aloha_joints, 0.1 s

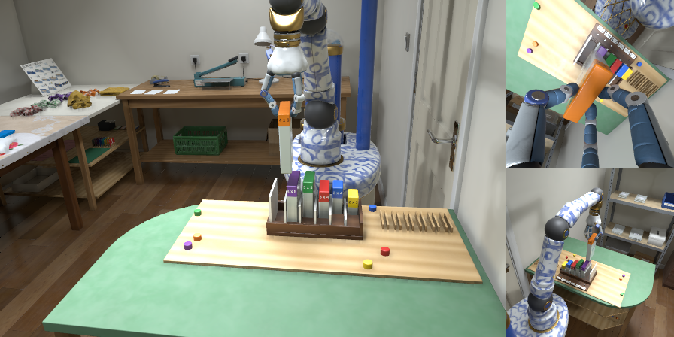R joints 14 16 9 69 -3 97 -100, 492 -61 338, -5 -1 -100, -7 100 -1, 29, tips 0 -27 147, 16 12 145, -16 12 145. Torso joints 514. Base. Camera 1473 51 596, -91 -19 -38, -18 98 -5
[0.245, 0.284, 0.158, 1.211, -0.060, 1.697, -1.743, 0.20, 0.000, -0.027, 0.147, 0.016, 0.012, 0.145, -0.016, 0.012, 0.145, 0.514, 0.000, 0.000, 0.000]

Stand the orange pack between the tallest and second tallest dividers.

[0.277, 0.237, 0.134, 1.334, -0.055, 1.637, -1.723, 0.10, 0.000, -0.018, 0.144, 0.013, 0.007, 0.143, -0.014, 0.007, 0.143, 0.514, 0.000, 0.000, 0.000]
